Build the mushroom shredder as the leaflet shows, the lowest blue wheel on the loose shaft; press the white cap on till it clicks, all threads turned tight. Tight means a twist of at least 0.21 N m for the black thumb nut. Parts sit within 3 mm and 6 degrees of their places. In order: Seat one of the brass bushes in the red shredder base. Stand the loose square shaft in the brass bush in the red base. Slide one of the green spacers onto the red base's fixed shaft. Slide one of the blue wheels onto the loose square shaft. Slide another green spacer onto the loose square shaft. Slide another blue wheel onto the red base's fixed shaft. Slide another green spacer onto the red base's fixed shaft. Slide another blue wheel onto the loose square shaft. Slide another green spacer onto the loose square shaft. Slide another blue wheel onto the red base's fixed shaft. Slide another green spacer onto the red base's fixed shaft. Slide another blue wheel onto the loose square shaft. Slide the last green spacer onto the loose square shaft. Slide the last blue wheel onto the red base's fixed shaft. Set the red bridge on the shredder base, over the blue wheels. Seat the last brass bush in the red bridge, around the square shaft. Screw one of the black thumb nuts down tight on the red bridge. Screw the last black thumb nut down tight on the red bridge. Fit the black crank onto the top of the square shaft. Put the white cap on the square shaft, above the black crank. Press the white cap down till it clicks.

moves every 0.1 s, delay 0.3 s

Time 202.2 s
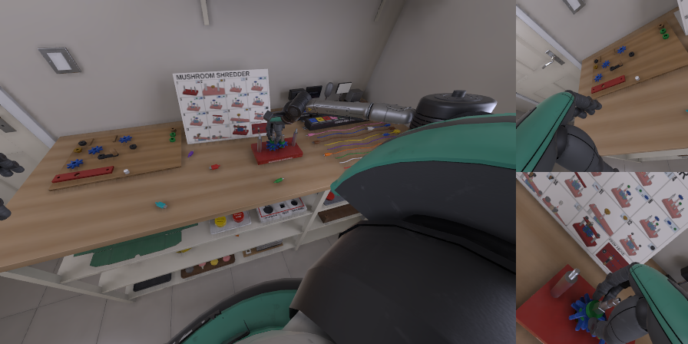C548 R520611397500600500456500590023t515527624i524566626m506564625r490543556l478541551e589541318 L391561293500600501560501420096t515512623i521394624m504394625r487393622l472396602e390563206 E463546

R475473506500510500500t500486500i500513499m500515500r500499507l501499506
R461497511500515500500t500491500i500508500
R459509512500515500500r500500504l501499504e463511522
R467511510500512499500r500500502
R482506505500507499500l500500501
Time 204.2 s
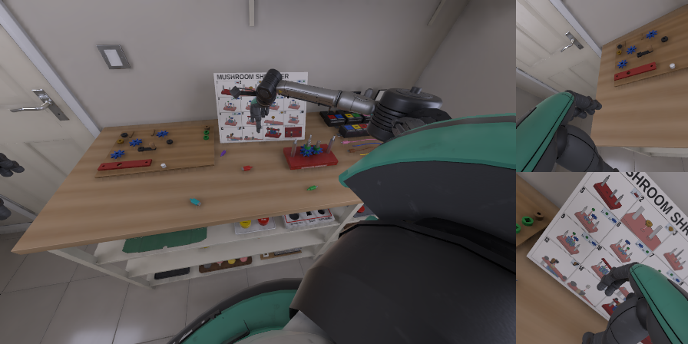C548 R502598403500600500480500598061t515508625i524585626m506585625r490540566l479539560e574543326 L391560293500600501560501420096t515512623i521394624m504394625r487393622l472396602e389563206 E463546

B538532551
B537531550
B535530547
B533528544
B530525539
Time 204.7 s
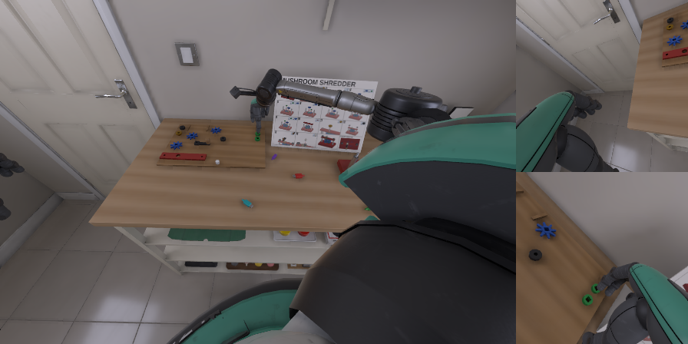C548 R502598403500600500480500598061t515508625i524585626m506585625r490540566l479539560e574543326 L391561293500600501560500420096t515512623i521394624m504394625r487393622l472396602e390563206 E463546

B525521534
B521517528
B516513522
B511508514
B505504507
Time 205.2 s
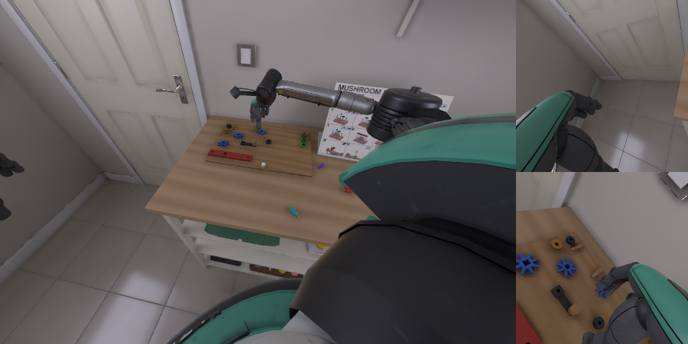C548 R502598403500600500480500598061t515508625i524585626m506585625r490540566l479539560e575543326 L391561293500600501560500420096t515512623i521394624m504394625r487393622l472396602e391563206 E463546

hold
hold
hold
hold
hold
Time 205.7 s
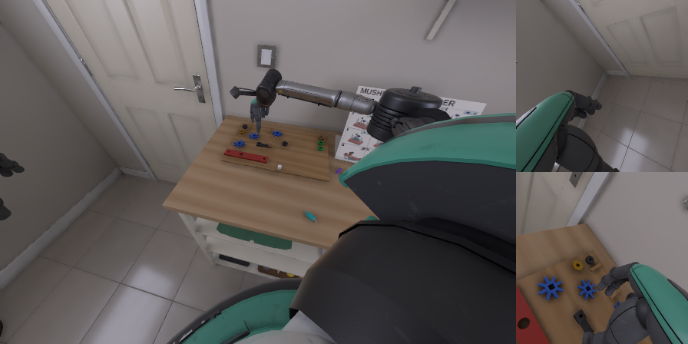C548 R502598403500600500480500598061t515508625i524585626m506585625r490540566l479539560e575543326 L391561293500600501560500420096t515512623i521394624m504394625r487393622l472396602e390563206 E463546

R491508503500503500500
R483516505500507500500
R474523508500510499500
R468526510500512499500
R467529509500513500500
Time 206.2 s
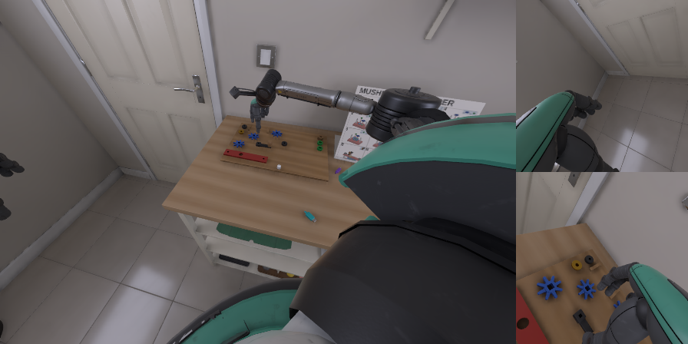C548 R501599403500600500482500598061t515508625i524585626m506585625r490540566l479539560e573544327 L391561293500600501560501420096t515512623i521394624m504394625r487393622l472396602e390563206 E463546

R472529508500511500500
R483526505501507500500
R493522502501503500500
R499513500
hold
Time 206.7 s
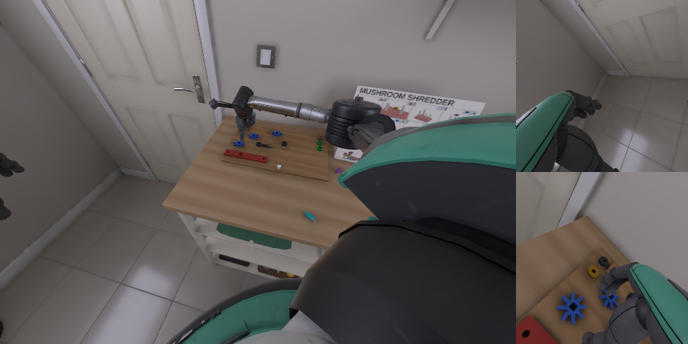C548 R486613408500600499502501600061t515508625i524585626m506585625r490540566l479539560e551551331 L391561293500600501560500420096t515512623i521394624m504394625r487393622l472396602e390563206 E463546

hold
hold
R500500500
R500502501
R500503502
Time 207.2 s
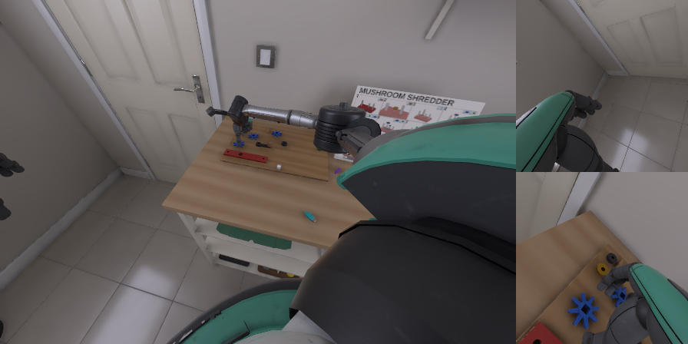C548 R484619409500600500505500600061t515508625i524585626m506585625r490540566l479539560e547553331 L391561293500600501560501420096t515512623i521394624m504394625r487393622l472396602e390563206 E463546

R499504502
R499504502
R500505502
R500504502
R500504501
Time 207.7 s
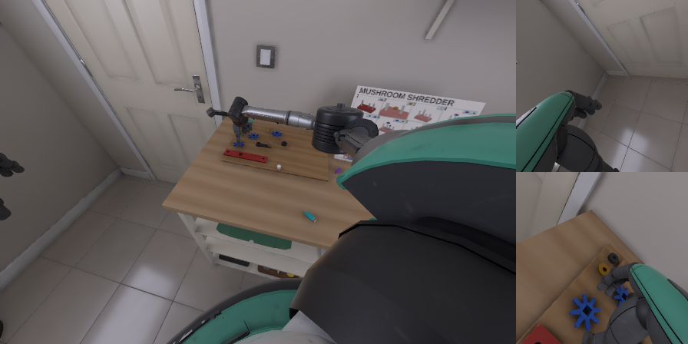C548 R483621410500600500505500600061t515508625i524585626m506585625r490540566l479539560e546554331 L391561293500600501560501420096t515512623i521394624m504394625r487393622l472396602e390563206 E463546

R500505500
R500505500
R500505500
R500505500
R500505500
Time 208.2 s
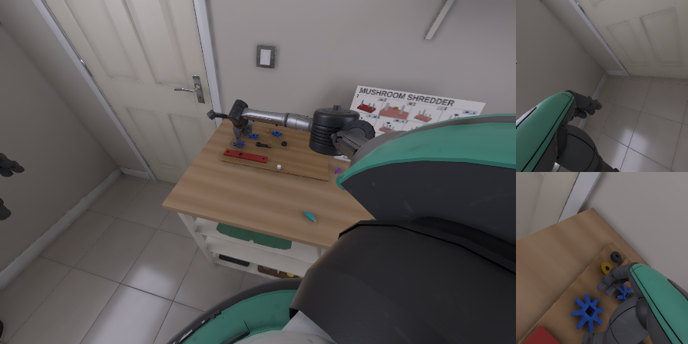C548 R483623410500600500505500600061t515508625i524585626m506585625r490540566l479539560e545555330 L391561293500600501560501420096t515512623i521394624m504394625r487393622l472396602e390563206 E463546

R500504500
R500504500
R500506499
R500500500
hold
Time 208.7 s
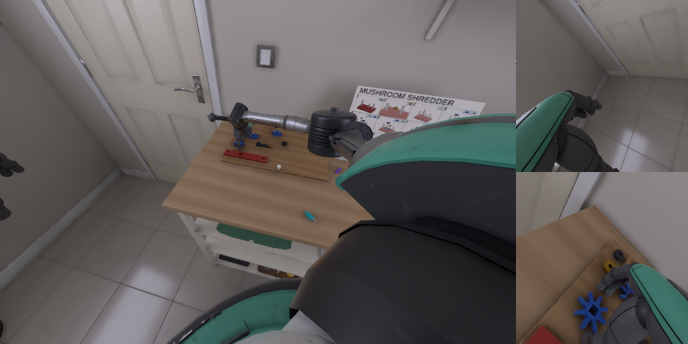C548 R483626411500600500505500600061t515508625i524585626m506584625r490540566l479539560e544556330 L391561293500600501560501420096t515512623i521394624m504394625r487393622l472396602e390563206 E463546

R500500500
hold
hold
hold
R501501500
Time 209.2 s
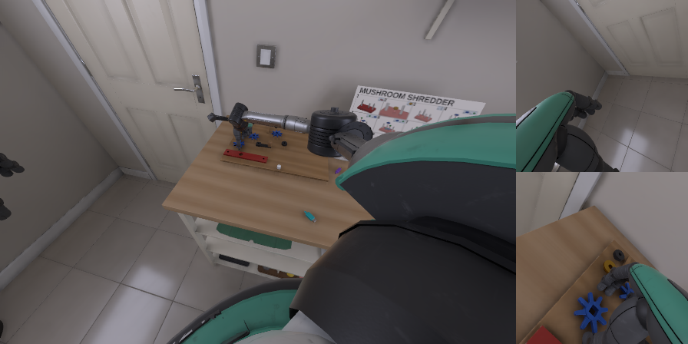C548 R483626410500600500505500600061t515509625i524585626m506585625r490540566l479539560e544556330 L391561293500600501560500420096t515512623i521394624m504394625r487393622l472396602e390563206 E463546

R501502500
Rm500500501
hold
R500502500
hold
Rt500502500i500498500m500497501
Rt500508500i500492500m500492500
R501503499500500500500t500511500i500489500m500488500
Rt500511500i500489500m500488500
Rt500510500i500487500m500488500
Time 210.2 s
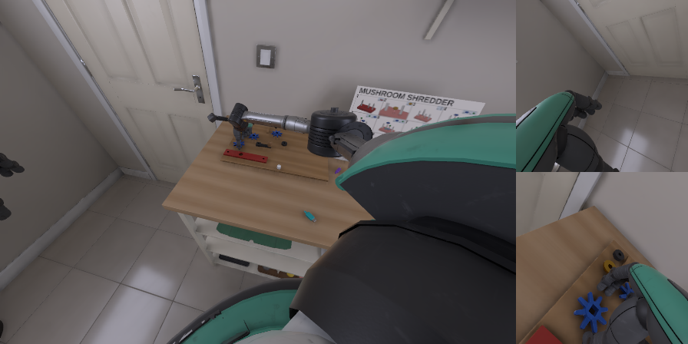C548 R483626411500600501505499600059t515510625i524584626m506584626r490540566l479539560e544556330 L391561293500600501560501420096t515512623i521394624m504394625r487393622l472396602e390563206 E463546

Rt500510500i500494500m500495500
Rt500499500i500494500m500494500
Rt500502499i499496499m500499499
Rt500503499m500499499r500500499l500500498
R500501500t500506499i499495499m500498499r500500498
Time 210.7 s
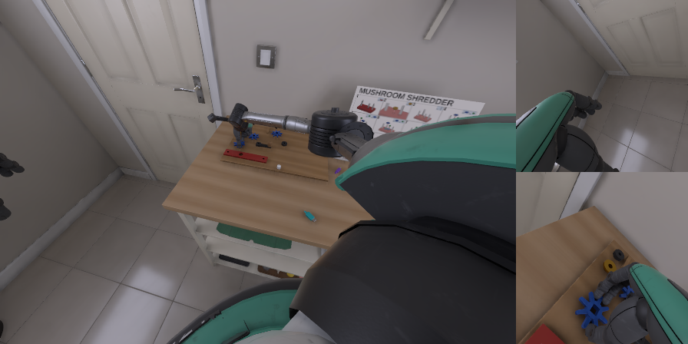C548 R483626410500600501505499600035t515519625i524569626m506569626r490540566l479539560e544556330 L391561293500600501560501420096t515512623i521394624m504394625r487393622l472396602e390563207 E463546

R501491499r500500497l500500498
R501478498500499499500l501501498
R505466494500495500500
R509462487499491500500
R513465481499487500500
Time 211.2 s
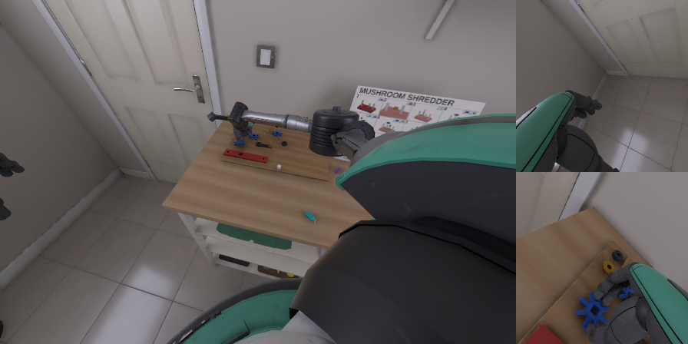C548 R484623410500600501505499600032t514519624i524567626m506566625r490540563l478539557e545555330 L391561293500600501560500420096t515512623i521394624m504394625r487393622l472396602e390563206 E463546

R514471478500485500500
R516474476500484500500
R516475476499483500500
R515475476499483500500
R515476477500484500500
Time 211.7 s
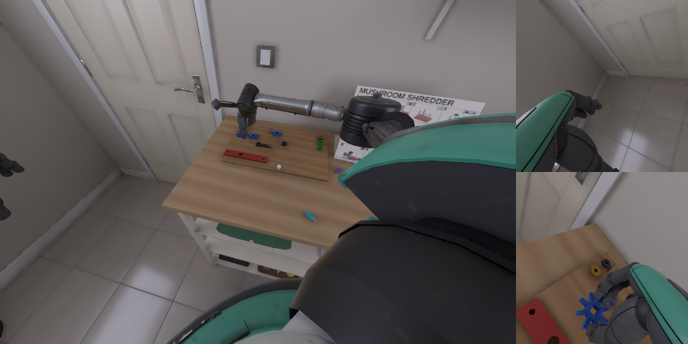C548 R489606401500600501484499599032t514519624i524567626m506566625r490540562l479540556e561548330 L391561293500600501560501420096t515512623i521394624m504394625r487393622l472396602e389563206 E463546

R513479480500486500500
R510484484499489500500
R505491491
hold
hold
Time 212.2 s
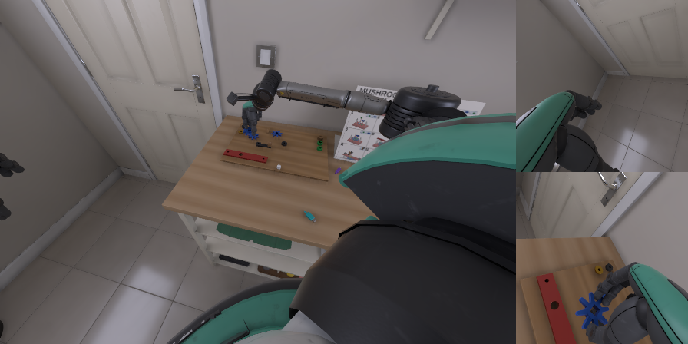C548 R496594389501600501457499590032t514519624i524567626m506566625r490540562l479540556e579541324 L391561293500600501560501420096t515512623i521394624m504394625r487393622l472396602e389563206 E463546

hold
R500499500 B499500499
B495496492
B486490479
B476483465
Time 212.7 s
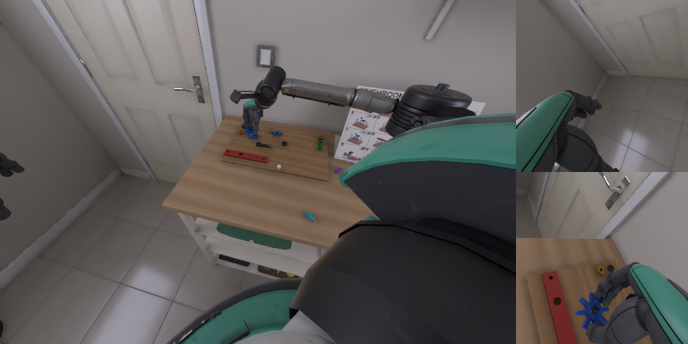C548 R497592388501600500455500589032t514519624i524567626m506566625r490540562l479540556e582540323 L391561293500600501560500420096t515512623i521394624m504394625r487393622l472396602e390563206 E463546

B469479454
B465476449
B465477449
B469479455
R496499499500499500500 B477484465
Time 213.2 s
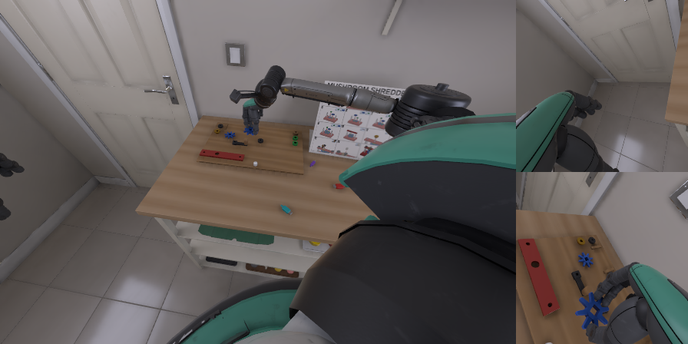C548 R497592388501600500455500589032t514519624i524567626m506566625r490540562l479540556e577540325 L391561293500600501560500420096t515512623i521394624m504394625r487393622l472396602e388563204 E463546

R495500500 B487491479
B495496491
B498494492
B497487483
B493479472
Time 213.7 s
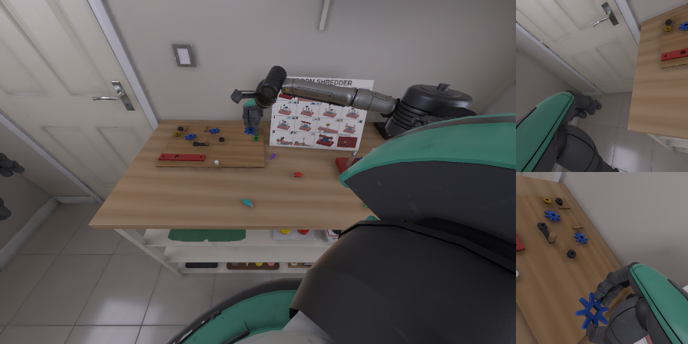C548 R497592388500600500454500589032t514519624i524567626m506566625r490540562l479540556e580540324 L391560293499600501560501420096t515512623i521394624m504394625r487393622l472396602e388563207 E463546

B489471463
B487465455
B486461449
B484459445
B484458443
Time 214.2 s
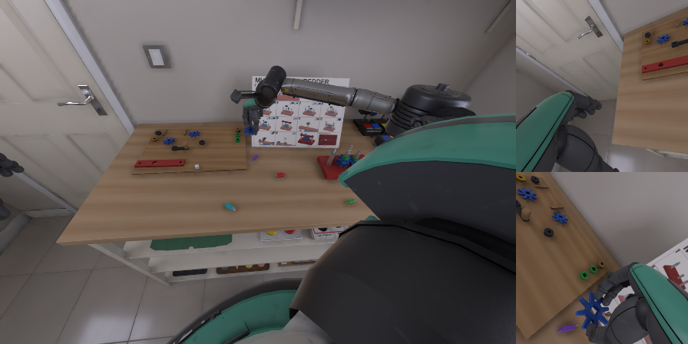C548 R498592388501600500454500589032t514519624i524567626m506566625r490540562l479540556e579540324 L391561293500600501560500420096t515512623i521394624m504394625r487393622l472396602e389563203 E463546

B484458443
B485459445
B485461449
Rt502505499 B487466455
B490472463
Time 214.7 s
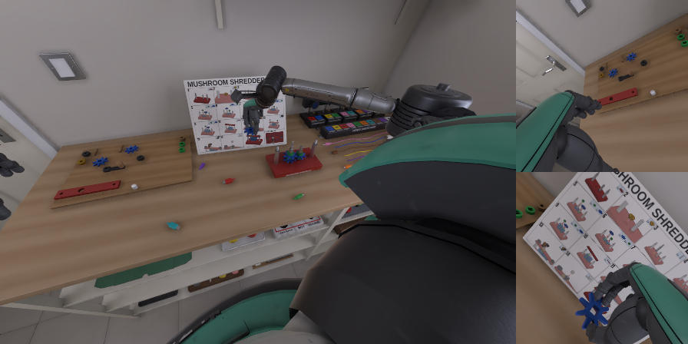C548 R497592388500600500454500589032t514519624i524567626m506566625r490540562l479540556e578540324 L391561293500600500560500420096t515512623i521394624m504394625r487393622l472396602e388563203 E463546

B493479471
B496486481
hold
hold
hold
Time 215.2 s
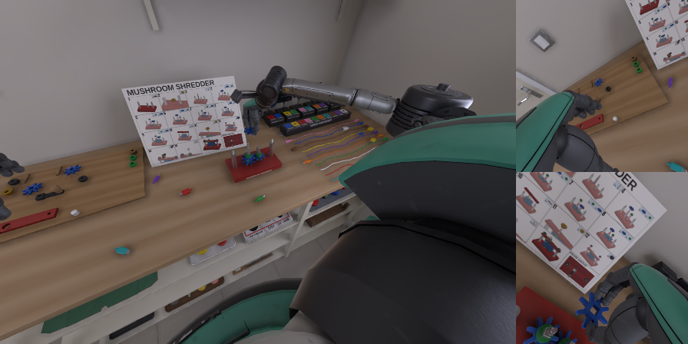C548 R497592388500600500454500589032t515520624i524567626m506566625r490540562l479540556e579540323 L391560293500600500560501420096t515512623i521394624m504394625r487393622l472396602e388563205 E463546

hold
Rt500504500
hold
hold
hold
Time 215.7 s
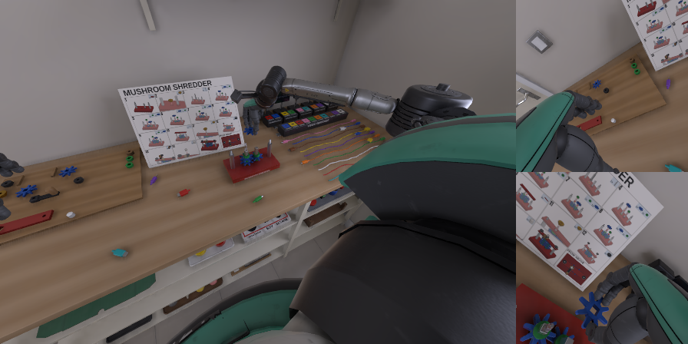C548 R497592388501600500454500589032t515520624i524567626m506566625r490540562l479540556e582540323 L391561293500600501560500420096t515512623i521394624m504394625r487393622l472396602e390563206 E463546

hold
hold
R504499494500496500500
R507498488500493500500
R510496484500490500500
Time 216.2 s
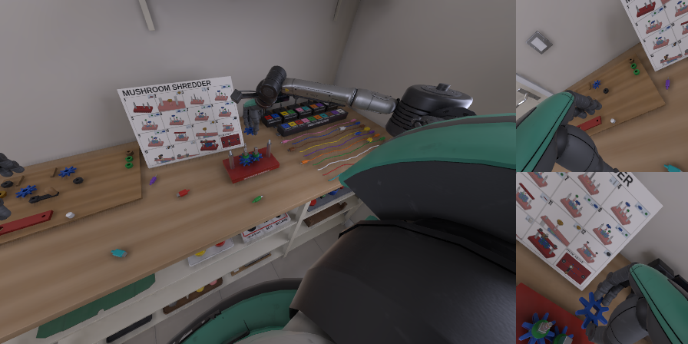C548 R497592388500600500454500589032t515520625i524567626m506566625r490540562l479540556e582540323 L391561293500600501560500420096t515512623i521394624m504394625r487393622l472396602e390563206 E463546

R510495482500489501500
R508502487500492501500
R504510493500496500500
R501510498t499505499i500495499
hold
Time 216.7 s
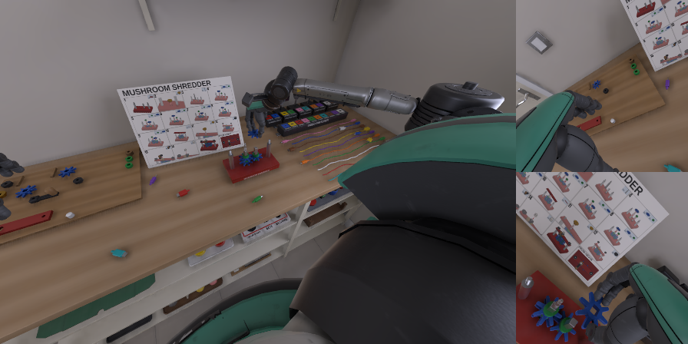C548 R501591381500600501441499581032t515520625i524567626m506566625r490540562l479540556e588538319 L391561293500600501560501420096t515512623i521394624m504394625r487393622l472396602e389563206 E463546

R500500500499500500500
hold
Rt502505500i499496499
R500501500
R499506499500502500500
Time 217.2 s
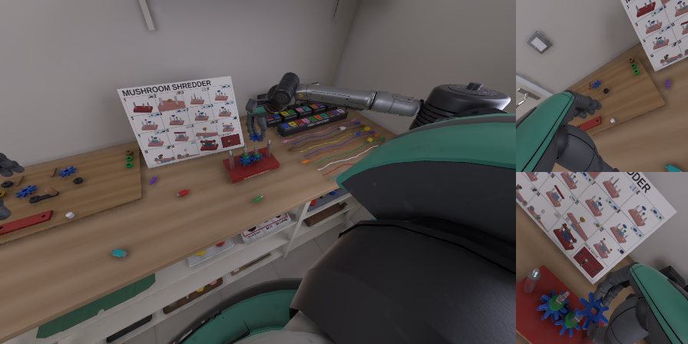C548 R502594379500600500440500580031t513520624i525567626m506566625r490540562l479540556e590538317 L391561293500600501560500420096t515512623i521394624m504394625r487393622l472396602e390563206 E463546

R499512499501503500500
R500516499501503500500
R500517500
R500516500
R500514500
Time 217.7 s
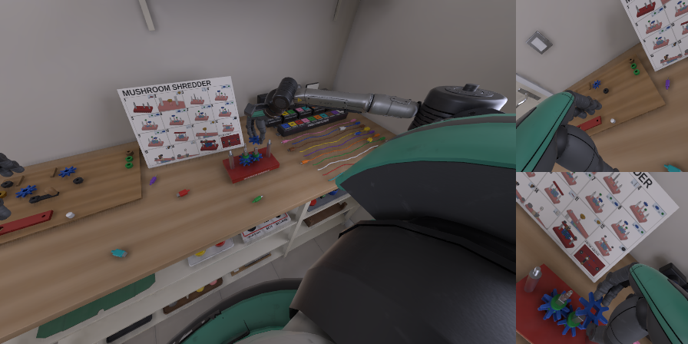C548 R502597379500600500442500581031t514520625i524567626m506566625r490540562l479540556e589538318 L391561293500600501560501420096t515512623i521394624m504394625r487393622l472396602e390563206 E463546

R500511500
R500508500
R500504500
hold
hold
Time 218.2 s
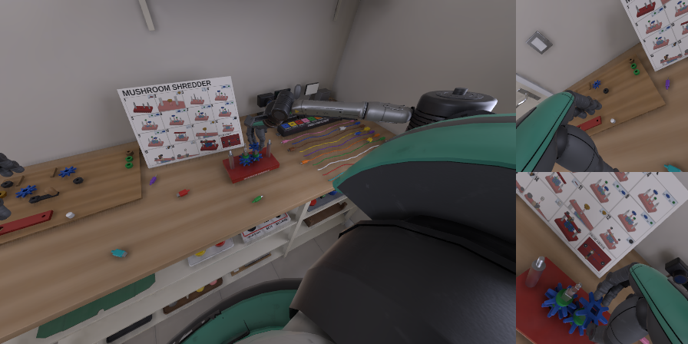C548 R502605379500600500443500582031t514520625i524567626m506566625r490540562l479540556e588540318 L391561293500600501560501420096t515512623i521394624m504394625r487393622l472396602e390563206 E463546

hold
R500498500
R500495500
hold
hold
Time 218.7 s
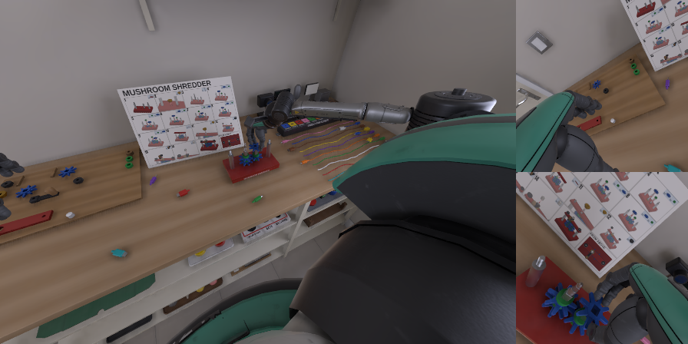C548 R502605379500600500443500582031t514520625i524566626m506566624r490540562l479540556e588540318 L391561293500600501560501420096t515512623i521394624m504394625r487393622l472396602e390563206 E463546

hold
R501499499500499500500
R501500499500498500500
R500503499500498500500
R500505500499498500500
hold
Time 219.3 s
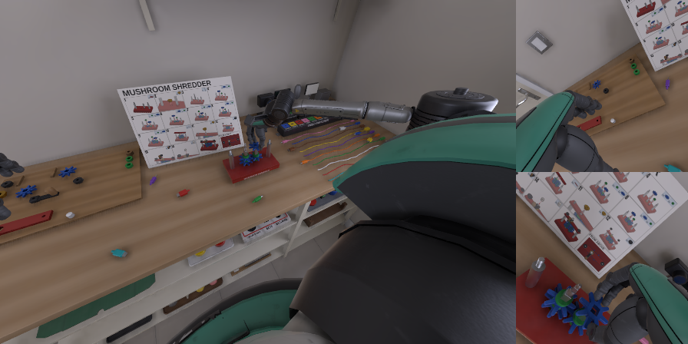C548 R502604379500600500442500582031t514520625i524566626m506566625r490540562l479540556e589540318 L391561293500600501560501420096t515512623i521394624m504394625r487393622l472396602e390563206 E463546

hold
hold
R500505499501500500500t502505499i499496499m500500501
R500511499
R500515500
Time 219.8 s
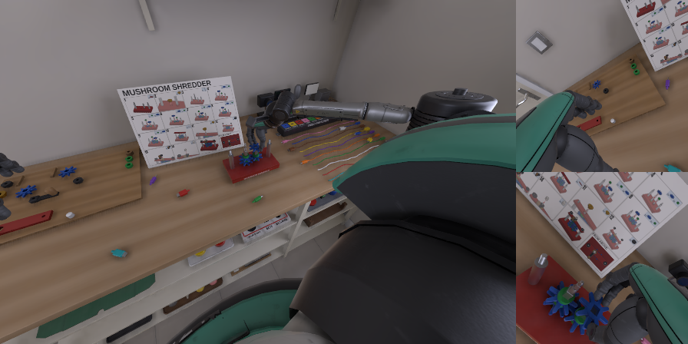C548 R502606379500600499440500580031t514520625i524566626m506566625r490540562l479540556e588540318 L391561293500600501560501420096t515512623i521394624m504394625r487393622l472396602e390563206 E463546

R500516500
R500510500
hold
hold
Rt501503500i499497500
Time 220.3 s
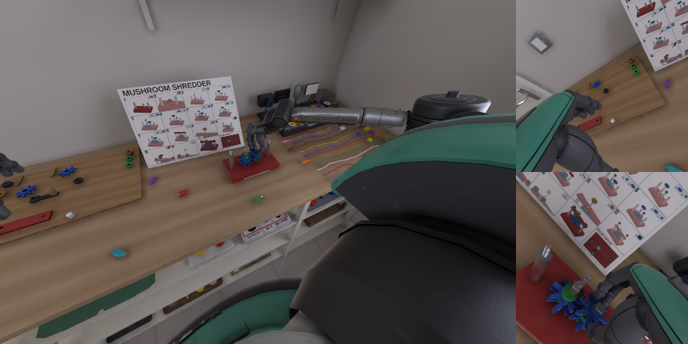C548 R502611379500600500440500580031t515520624i524567626m506566625r490540562l479540556e588542319 L391561293500600501560501420096t515512623i521394624m504394625r487393622l472396602e390563206 E463546

Rt500501500i500499500
Rt500499500i500501500
Rt500499500m500502500
Rt500498500i500502500m500503500
Rt500497500i500503500m500504500
Rt500494500i500508500m500509500r500500501l500500501
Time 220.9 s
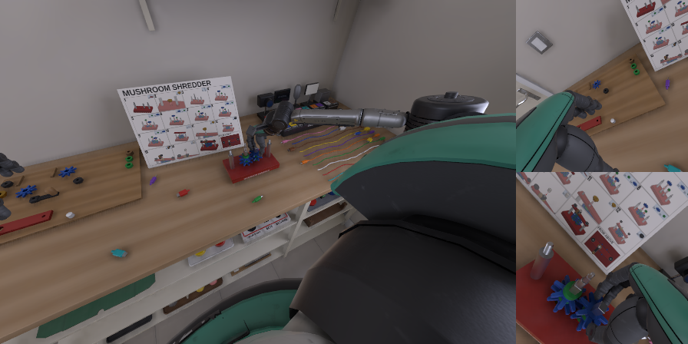C548 R502612379500600500440500580032t515520625i524568626m506566625r490540562l479540556e588542319 L391561293500600501560501420096t515512623i521394624m504394625r487393622l472396602e390563206 E463546

Rt501488500i499515499m500517500r500500502l500500502
Rt501487499i499520498m500522499
Rt500493499i499510499m500512499r500500502
Rt500499500i500502500m500502500r500500502l500499501
Rt500502501
